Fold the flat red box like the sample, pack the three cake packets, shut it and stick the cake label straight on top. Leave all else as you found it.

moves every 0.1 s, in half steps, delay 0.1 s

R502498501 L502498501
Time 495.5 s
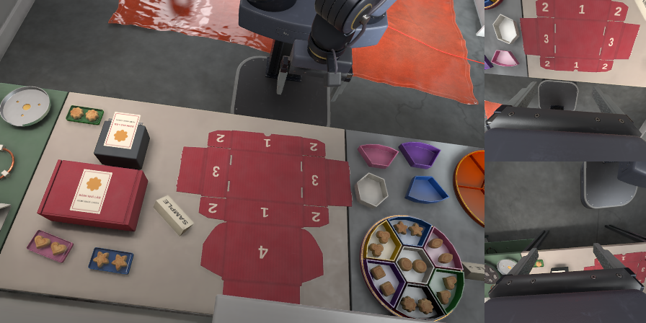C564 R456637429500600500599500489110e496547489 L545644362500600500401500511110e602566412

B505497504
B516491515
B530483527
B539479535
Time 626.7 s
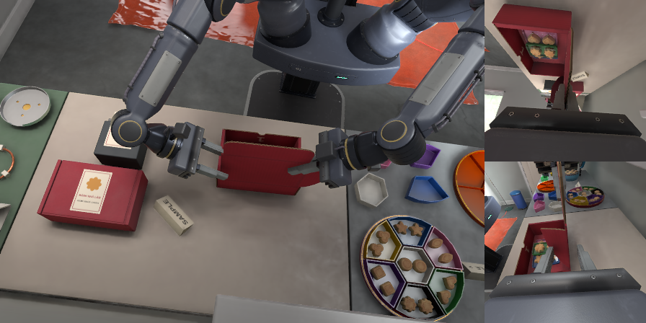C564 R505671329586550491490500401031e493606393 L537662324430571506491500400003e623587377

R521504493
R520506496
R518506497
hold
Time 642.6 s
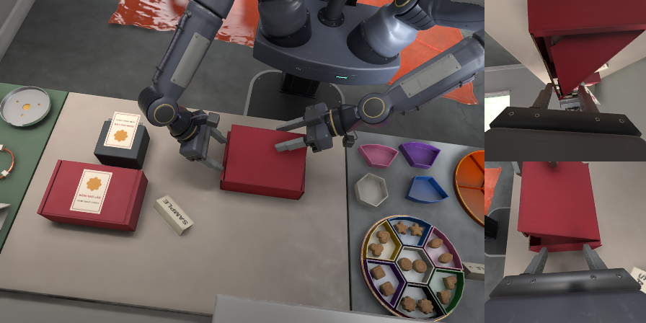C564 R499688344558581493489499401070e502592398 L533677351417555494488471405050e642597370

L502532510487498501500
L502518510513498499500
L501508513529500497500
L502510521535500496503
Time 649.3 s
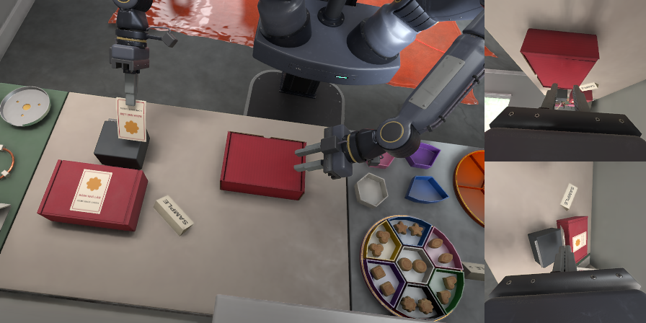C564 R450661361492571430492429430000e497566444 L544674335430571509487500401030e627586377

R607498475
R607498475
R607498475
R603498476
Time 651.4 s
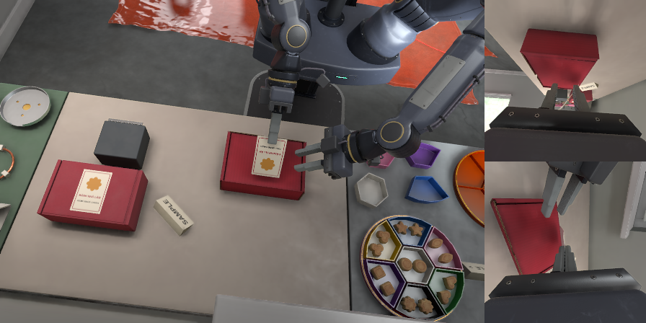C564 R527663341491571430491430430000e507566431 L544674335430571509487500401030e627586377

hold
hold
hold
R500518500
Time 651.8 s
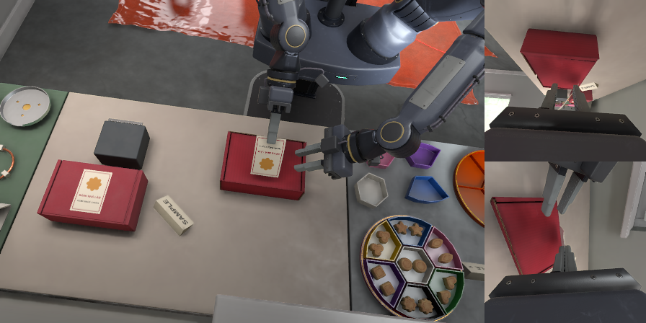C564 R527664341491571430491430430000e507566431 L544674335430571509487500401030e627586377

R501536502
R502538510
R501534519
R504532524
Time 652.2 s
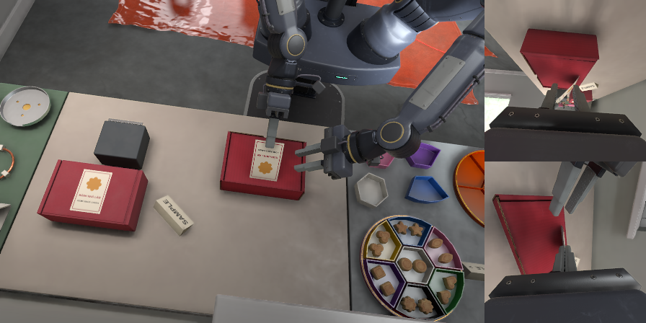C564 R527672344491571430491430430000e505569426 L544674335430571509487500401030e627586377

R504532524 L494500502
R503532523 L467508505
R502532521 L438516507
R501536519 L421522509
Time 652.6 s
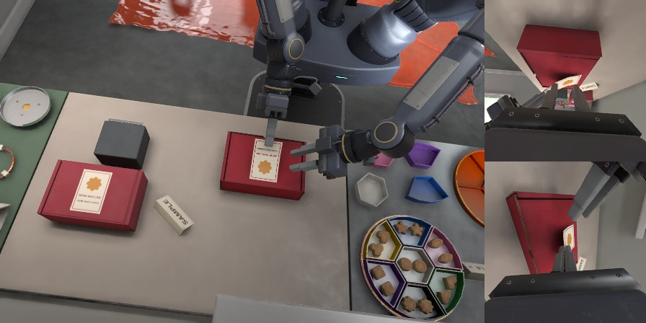C564 R528679348491571430491430430000e503572421 L537676335430571509487500401030e622588376

R503534512 L425526508
R501522508 L444534506
L470538506
L491532504498498501500
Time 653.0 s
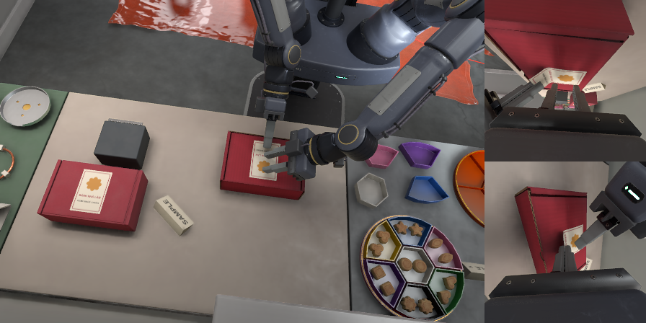C564 R528684349492571430491429430000e502575417 L525684337430571510487500401030e613595373

R501498502500500500516 L500522500
L503512501
R503498501
hold
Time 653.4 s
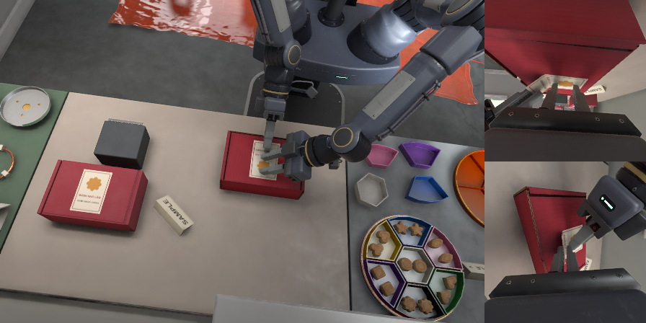C564 R528684349491571430491429430016e502575416 L525685337429570508488499401030e613596372

hold
hold
hold
hold
R500482522
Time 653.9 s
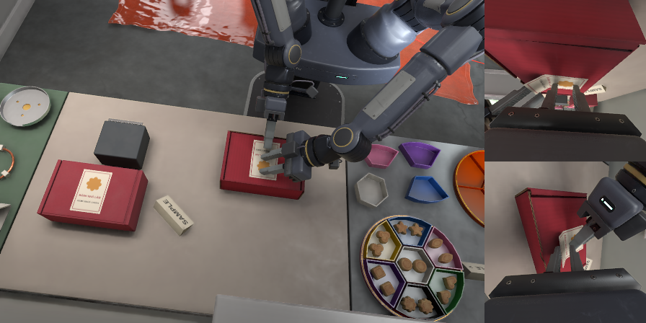C564 R528684349492571430491429430016e502575417 L525685337429570508488499401030e613596372

R497464540 L503506501
R473458544 L503492501
R443462539500500500540 L502476506
R424468532500500500540 L505474526
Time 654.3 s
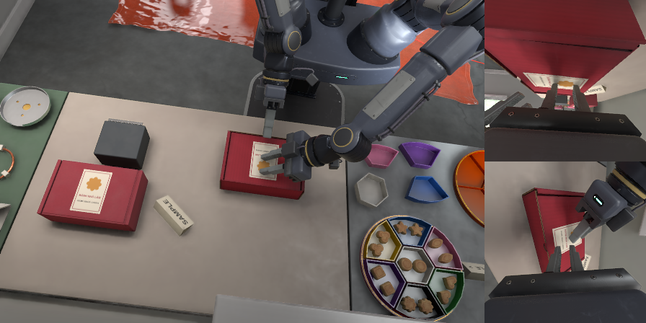C564 R524677357492571430491429430016e500568432 L525685337430571508488499401030e613594373

R418474526500500500540 L508490549
R414478523500500500540 L507506547
R413478521501500502540 L504514531
R425480517501500502537 L504520516
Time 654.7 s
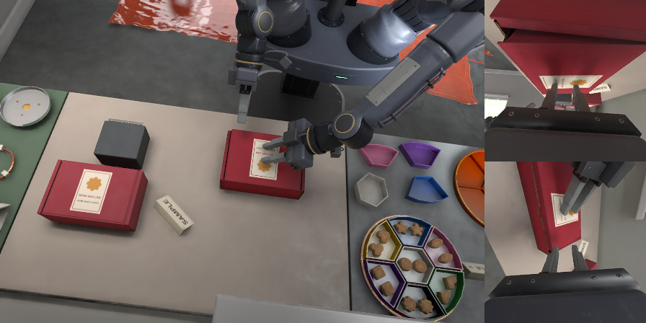C564 R506671362492571430491429430040e497565448 L526683345430571508488499401030e615591375

R438484513 L504522509
R463492509 L503516507
L502512510
hold
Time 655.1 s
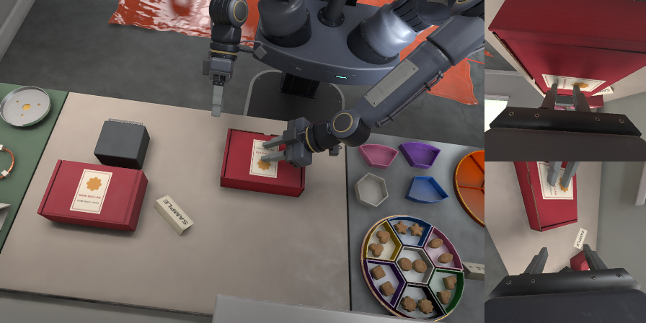C564 R494669364492571430492430429070e497565453 L526686346429570507488498401031e616592374

R503498501
hold
hold
L514474507
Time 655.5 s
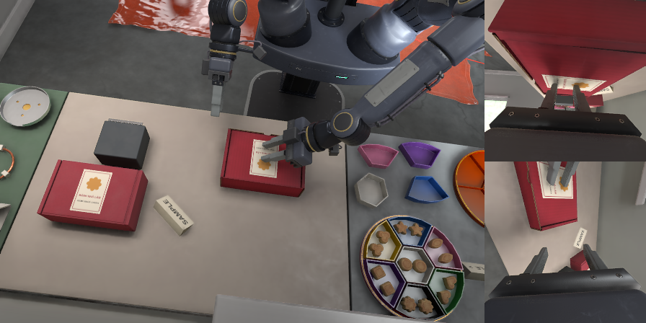C564 R495669364492571430492430429070e497565453 L526686346429570507488498401030e616592374

L528438505506502498539
L554422495502500499500
L582436489e564458529
L598448485
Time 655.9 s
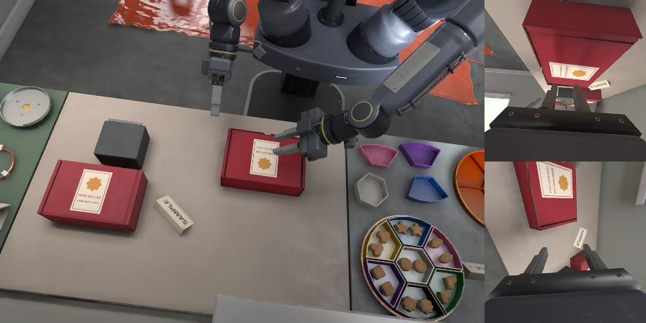C564 R495669364492571430492430429070e497565453 L540671345430571508488500401041e625583381

L599454487
L592458487
L574466491
L543480495
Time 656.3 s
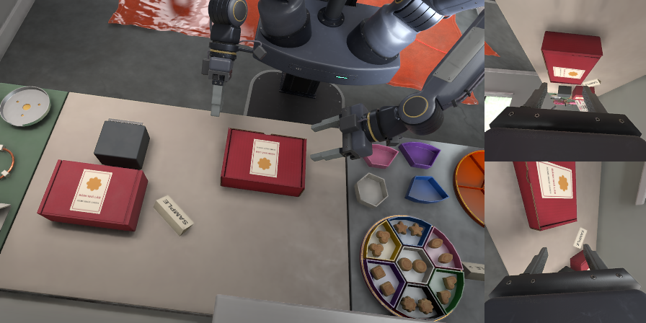C564 R495669364491571430492430429070e497565453 L556664342430571508488500401070e638577387

L517492499
hold
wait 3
L500500500
hold
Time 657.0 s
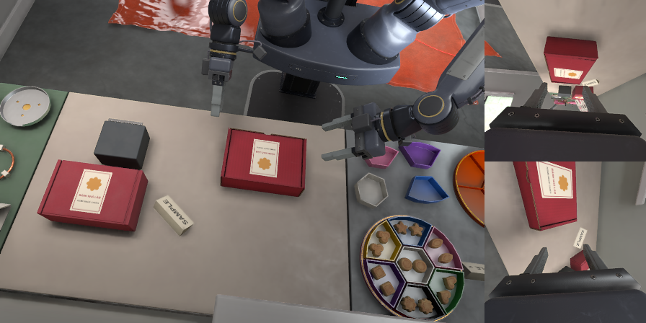C564 R495669364491571430492430429070e497565453 L558663342430571509488500401070e639576388

L500500500
hold
hold
hold
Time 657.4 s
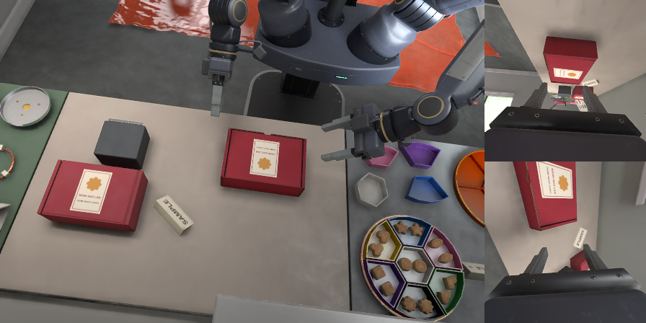C564 R495669364491571430492430429070e497565453 L558663342430571509488500401070e639577388

hold
hold
hold
hold
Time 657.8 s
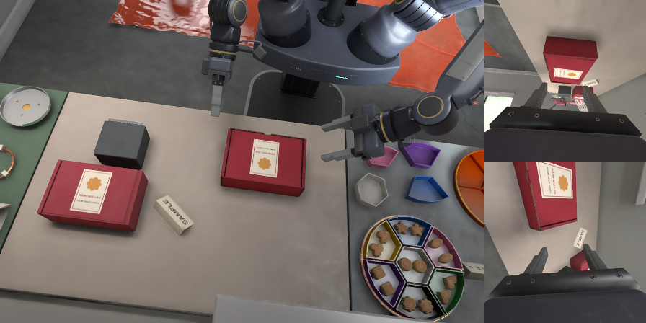C564 R495669364491571430492430429070e497565453 L558663342430571509488500401070e639577388

done
